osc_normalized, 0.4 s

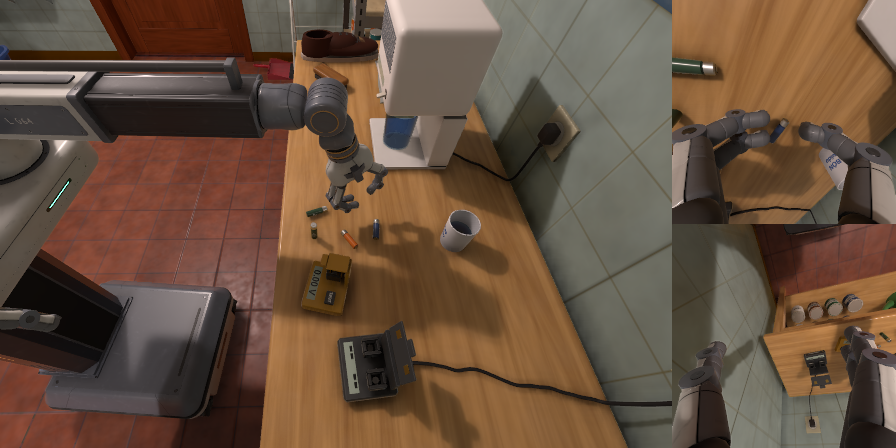R 440 -252 287, 23 -5 -97, 9 100 -3, 126, tips 0 -75 146, 12 74 147, -12 74 147. L 780 174 61, 31 6 -95, 82 50 30, 28, tips 0 23 129, 12 -22 130, -12 -22 130. Camera 738 -251 589, -2 56 -83, 100 6 2

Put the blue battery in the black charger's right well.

[0.000, 0.000, 0.000, 0.000, 0.000, 0.000, -1.00, 0.000, 0.000, 0.000, 0.000, 0.000, 0.000, 0.000, 0.000, 0.000, 0.145, -0.096, -0.205, 0.152, 0.026, -0.480, 0.56, 0.000, 0.000, 0.000, 0.000, 0.000, 0.000, 0.000, 0.000, 0.000]
